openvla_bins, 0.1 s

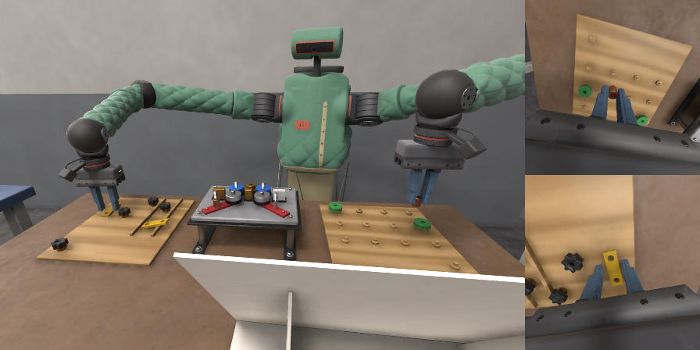R -448 90 725, 1 92 38, -100 2 0, 32. L 333 48 533, 2 92 39, -100 -2 9, 15. Camera 376, -1 -92 -38

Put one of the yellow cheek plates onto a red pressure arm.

128 129 129 128 128 128 0 108 124 128 128 128 128 0
